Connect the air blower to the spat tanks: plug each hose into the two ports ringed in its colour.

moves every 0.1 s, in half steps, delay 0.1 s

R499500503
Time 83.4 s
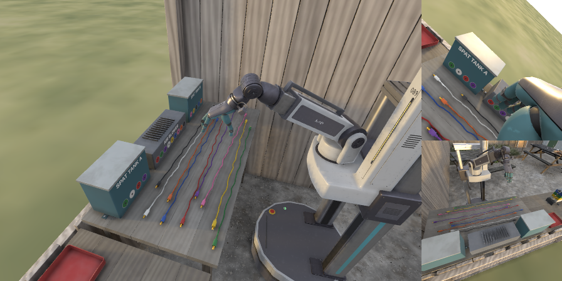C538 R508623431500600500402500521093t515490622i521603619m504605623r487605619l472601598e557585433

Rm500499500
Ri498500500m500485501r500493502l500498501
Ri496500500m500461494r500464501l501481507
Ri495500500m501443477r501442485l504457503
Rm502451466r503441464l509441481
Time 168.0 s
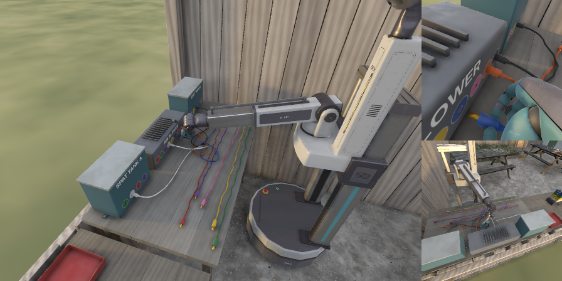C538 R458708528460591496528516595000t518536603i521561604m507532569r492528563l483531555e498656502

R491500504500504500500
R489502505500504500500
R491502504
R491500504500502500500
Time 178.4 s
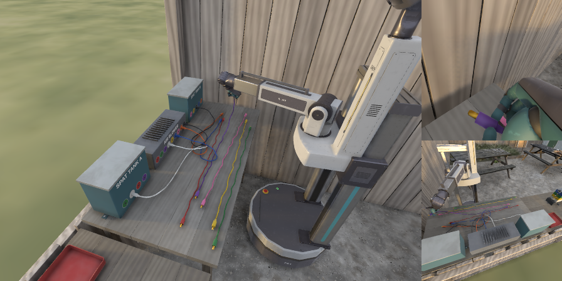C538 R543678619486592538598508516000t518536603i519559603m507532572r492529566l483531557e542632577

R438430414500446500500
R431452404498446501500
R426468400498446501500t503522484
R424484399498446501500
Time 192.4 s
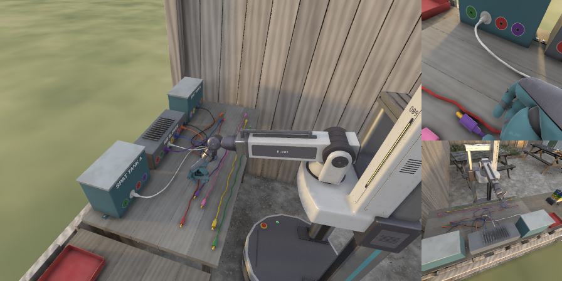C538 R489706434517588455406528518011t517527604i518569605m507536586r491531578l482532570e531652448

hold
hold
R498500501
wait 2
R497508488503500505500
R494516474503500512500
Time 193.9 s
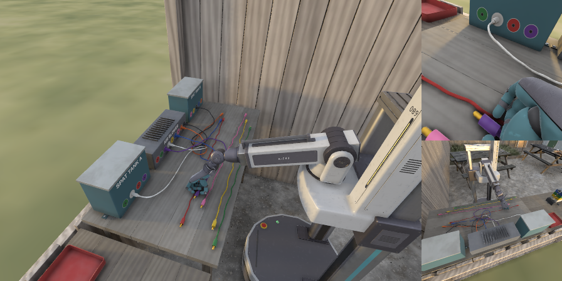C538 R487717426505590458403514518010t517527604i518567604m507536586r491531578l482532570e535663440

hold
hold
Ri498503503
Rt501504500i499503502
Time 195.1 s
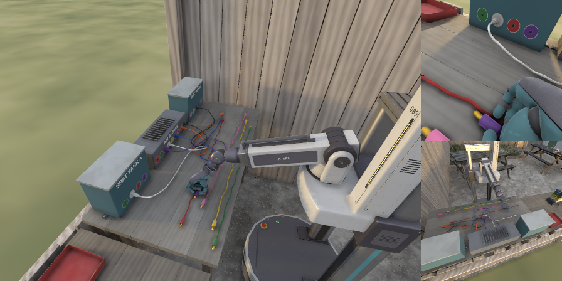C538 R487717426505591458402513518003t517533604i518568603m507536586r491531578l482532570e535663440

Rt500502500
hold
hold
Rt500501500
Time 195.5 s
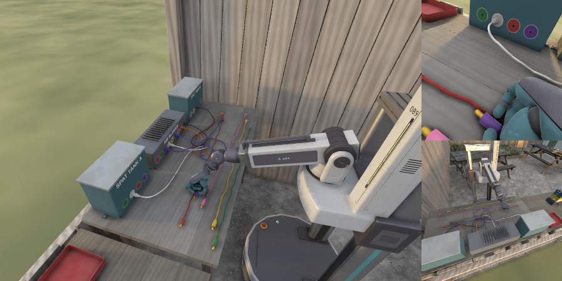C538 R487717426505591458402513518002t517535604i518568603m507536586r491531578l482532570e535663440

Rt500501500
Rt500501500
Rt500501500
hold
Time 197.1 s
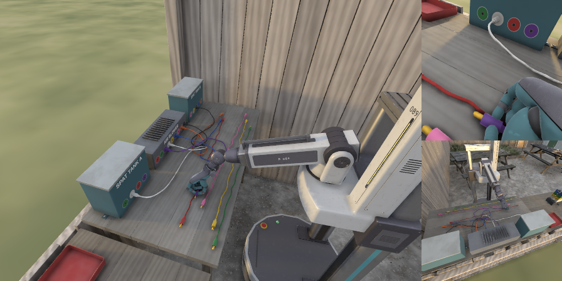C538 R487718426505591458403514518000t517539604i519562602m507532576r492529569l484530559e535663440

hold
Rt505525479m500500497r500500497l500501499
hold
hold
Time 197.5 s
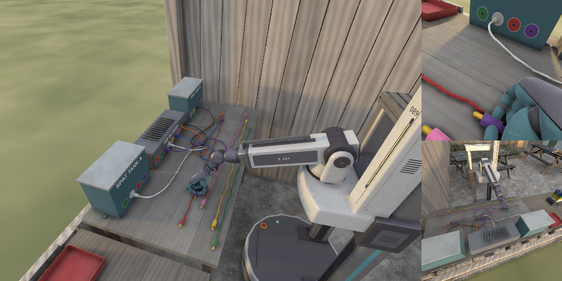C538 R487718426505591458403514518000t517539604i519562602m507532571r492528565l483531557e535663440

R498502501m500501499r500501497
R499500503
R499498503
R498494501
R498490501
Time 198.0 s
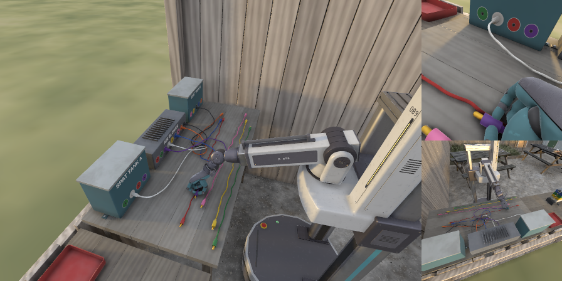C538 R487718426505591458403514518000t517539604i519562602m507533570r492529564l483531556e535663440

R501486502
R499482503
R498480501
R498484501
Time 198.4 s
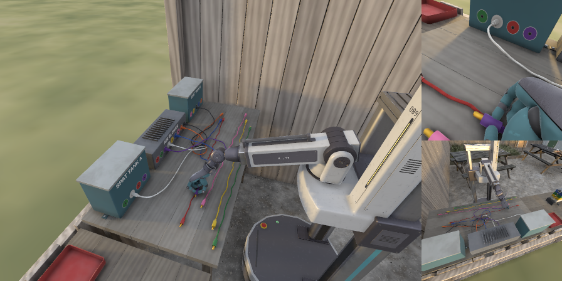C538 R487715426505591458403514518000t517539605i519562602m507533570r492529564l483531556e536661440

hold
hold
R498498501
R496486502
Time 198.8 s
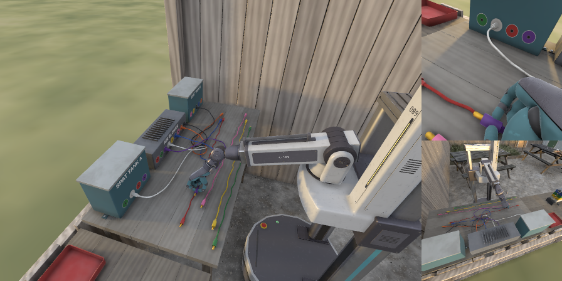C538 R487713426505591458403514518000t517539605i519562602m507533570r492529564l483531556e536659440

R491474504500502500500
R478464506500516500500
R464460508500530500500
R449460513500544500500
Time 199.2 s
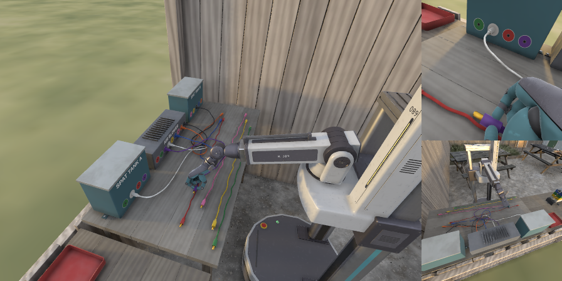C538 R485708426504591458404514522000t517539605i519562602m507533570r492529564l483531556e535655439

R439462516500552500500
R432468515500558500500
R429472514500562500500
R430478516499562498500
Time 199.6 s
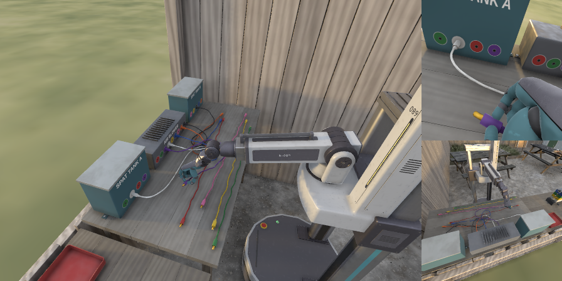C538 R473700429489591459418515555000t517539605i519562602m507533570r492529564l483531556e527649434

R430482516501562497500
R431490513502562499500
R428494512502562499500
R426498513499562498500
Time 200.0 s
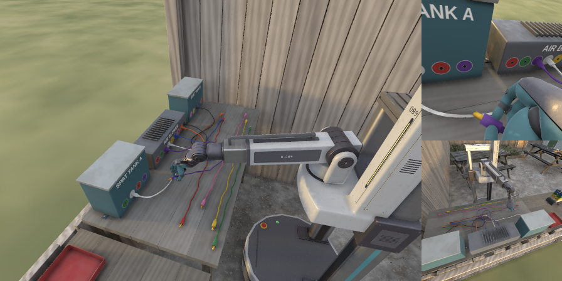C538 R458696432474591468450516585000t517539605i519562602m507533570r492529564l483531556e513646425

R426502513499562498500
R424512512500562500500
R426522508500560500500
R435536508499554498500
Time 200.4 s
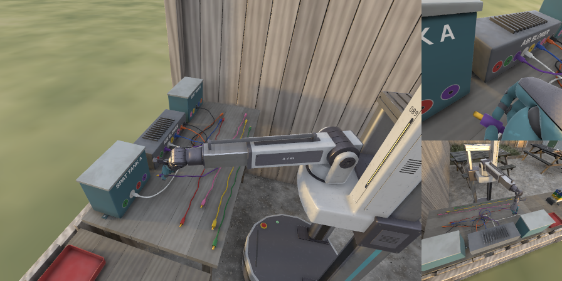C538 R442696435463591482491516598000t517539605i519562602m507533570r492529564l483531556e491646417

R448544507499546498500
R461542507500530500500
R472534507500514500500
R486520507
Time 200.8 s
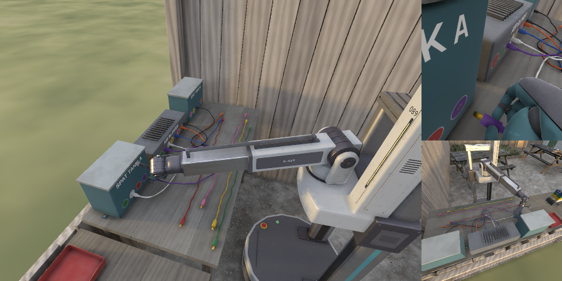C538 R431704437460591494524516596000t517539605i519562602m507533570r492529564l483531556e472653413

R495506504
R501500502
hold
hold
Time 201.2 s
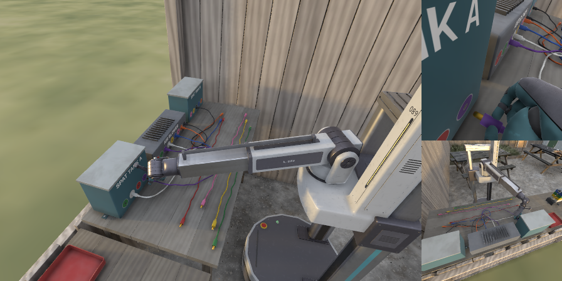C538 R429707437460591495525516595000t517539605i519562602m507533570r492529564l483531556e470655413

hold
hold
R501498502
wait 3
R497500504
R494500507500502500500
R491502509
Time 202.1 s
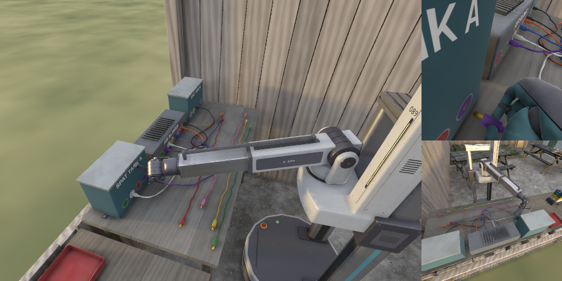C538 R429707438460591495525516595000t517539605i519562602m507533570r492529564l483531556e470655413

R489502510
R490502507
R490500507
R491500504
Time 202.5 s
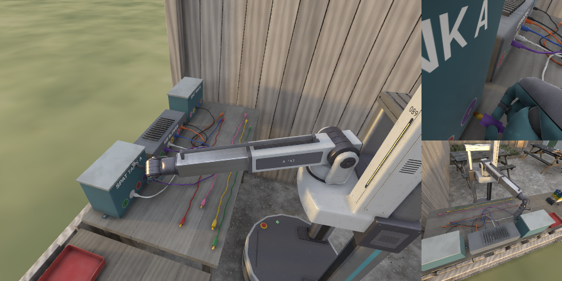C538 R427707439460591495526516595000t517539605i519562602m507533570r492529564l483531556e468656414

R491500504
R491500504
R489500505
R489500505500502504500
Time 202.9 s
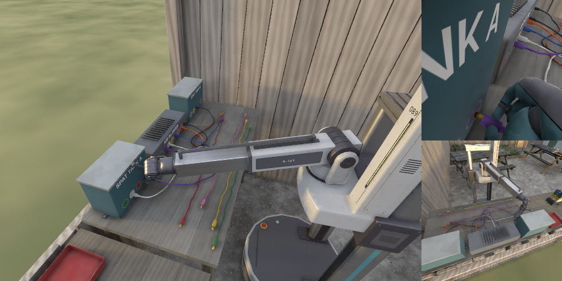C538 R425707440459591495526516595000t517539605i519562602m507533570r492529564l483531556e466656415

R492500506
R494500505
hold
hold
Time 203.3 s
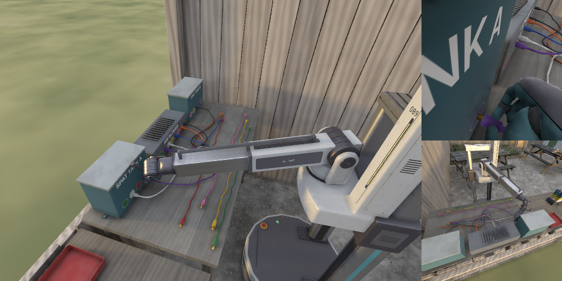C538 R424707440458590496526517595000t516539605i519562602m507533570r492529564l483531556e465656415

hold
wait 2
R490500502503502505500
R481500502503504512500
R475500503504504514500
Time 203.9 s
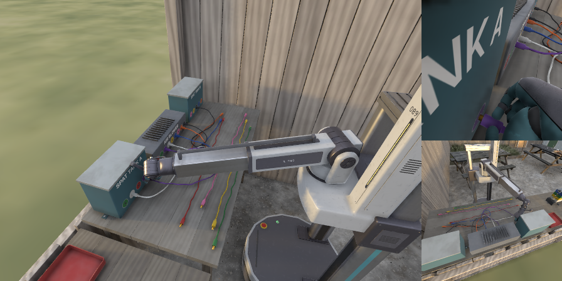C538 R423707440455589497527516595000t515539604i519562603m507533570r492529564l483531556e465656415

R470500503502502510500
R474502501501500506500
hold
R481502502501498502500
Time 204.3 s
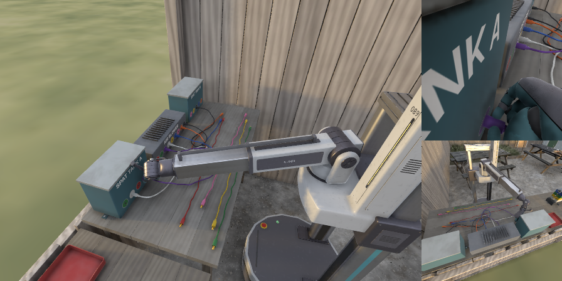C538 R421707441450586500528517594000t514540604i518563603m507533570r492529564l483531556e465658414

R484502503
R490504502
R496504502499498498500
R496502502
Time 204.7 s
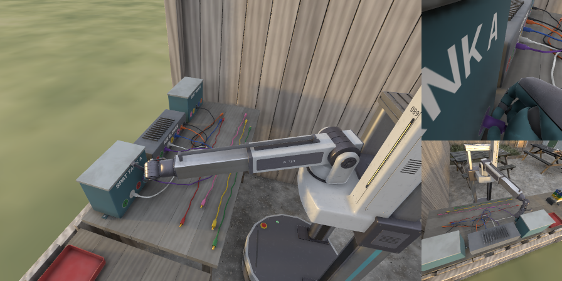C538 R421707441449586500528517595000t514540604i519563603m507533570r492529564l483531556e466658414

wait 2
R496502502t503514491i502488494r500500499
R497500504t500500499i500500499r500500499l500500499
R499498503t500499500i500501500r499500500l499500500
R499498503r499500500l500500501
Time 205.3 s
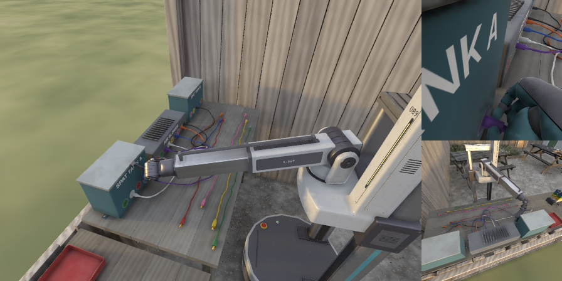C538 R421707441449586500528517595000t514540604i518563603m507533570r492529564l483531556e466658414

R503496501t501500500i500501501r500500501l501500501
R508490498t500499500i500501500r501500500l501500500
R516478497499496498500t500495500i499505501m500500501l501500501
R525468492499492498500t501490501i499505501m500501508r500500503l500500506
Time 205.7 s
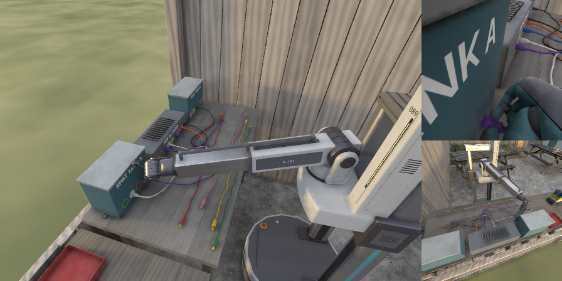C538 R422705440450586499528517595000t514538604i518565603m507533570r492529565l483531556e467657414

R537458485502480499500t502491501m500502509r499501510l500499507
R546456476502464499500t503494501i500501501m499502509l500500506
R559466465503452496500t502498499i500499501m499502508r499501506l500500506
R564478457503446496500m500501503r499502505l500502507
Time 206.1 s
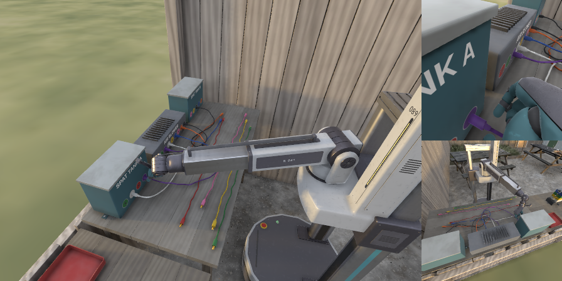C538 R429698437451587493514516598009t516528605i518570604m507534579r492530573l483530563e477650413

R564486454504442498500m500501503l500502506
R562492453504442498500m500501503r500501502
R561496456504442498500
R560498454504442498500m500501502
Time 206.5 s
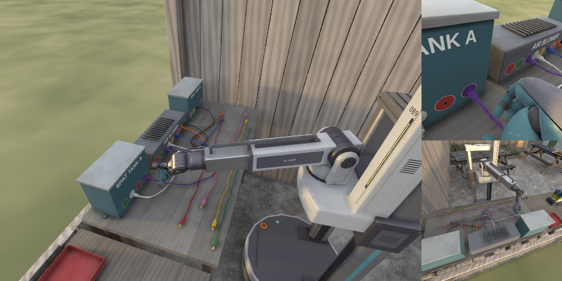C538 R443694426459588477474513596010t517527604i518569605m506536584r491532578l482532569e498646413

R559500457504442498500m500501502l500500501
R559502457504442500500
R559504457503442501500m500500501
R558508455502442499500
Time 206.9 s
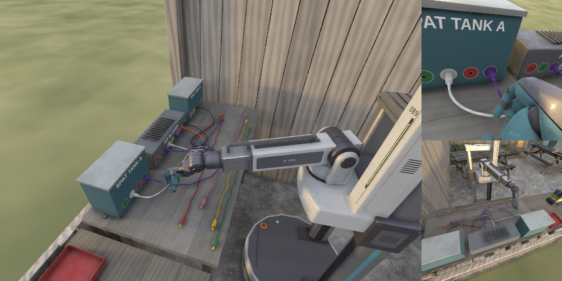C538 R456694416472590466437510577010t517527604i518568605m506536587r491532578l482532570e514646415

R560516454502442499500
R559526452503444501500
R552536455503450501500
R540542459503458501500
